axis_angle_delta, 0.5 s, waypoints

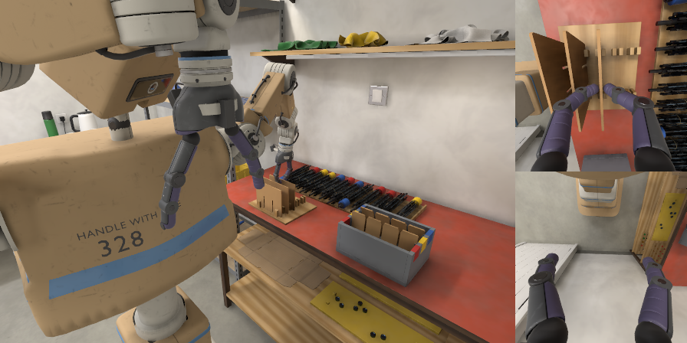R 282 33 1269, 0 0 -100, 0 100 0, 126, tips 0 -74 146, 0 74 147. L -201 670 931, -14 0 -99, 3 100 0, 6, tips 0 12 146, 0 -11 147. Base. Camera 577 -154 1447, -69 61 -39, 67 74 -4

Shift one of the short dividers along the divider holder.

right position: 0.0 0.0 0.0
left position: 0.0 0.0 0.2; gripper: 0.0; thumb: 0.0 -1.0 -0.3; index: 0.0 1.4 -0.5
base: 0.0 0.0 0.0
